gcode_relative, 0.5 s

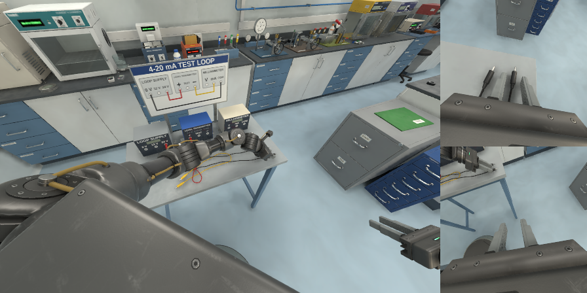R 430 -363 167, 54 46 -71, 64 -76 0, 30. L 689 -15 20, 49 -55 -68, -74 -67 1, 31. Head 25 49. Camera 121 32 658, 59 27 -76, 42 -91 0

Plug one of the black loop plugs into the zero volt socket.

T2 G91 G1 X2.6 Y-1.7 Z-4.9 A0.2 B-0.3 C0.4 S0.4
